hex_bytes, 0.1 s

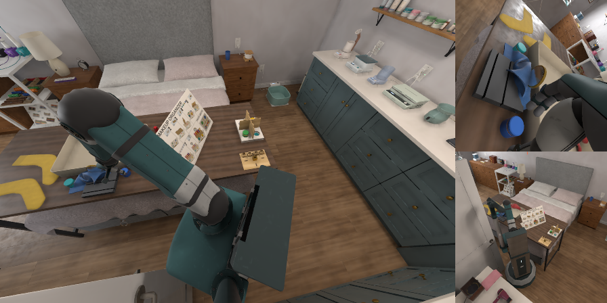R -559 687 360, 4 99 14, -97 0 25, 58, tips 15 11 124, 21 83 126, 4 83 125. Base. Head -70 55. Camera 1648, 0 82 57, 100 0 0

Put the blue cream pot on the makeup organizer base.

80080080080080080064F80080080080080080080080080087A7FF7CA800800
